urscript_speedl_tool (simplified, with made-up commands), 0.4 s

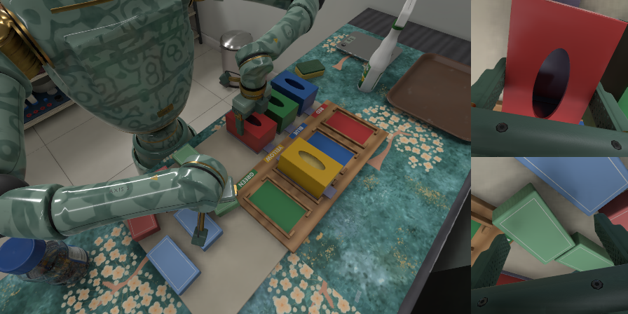R -73 523 228, -4 95 30, -99 0 -15, 95. L 34 534 479, -1 100 1, 70 0 72, 82. Base. Camera 609, -2 83 55, 100 2 0

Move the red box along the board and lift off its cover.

right: speedl(in_tool([0.000, 0.000, 0.000, 0.00, 0.00, 0.00]), a=5)
right: rq_move(36)
left: speedl(in_tool([0.000, -0.060, -0.079, 0.00, 0.01, 0.00]), a=5)
left: rq_move(88)
set_base([0.000, 0.000, 0.000])
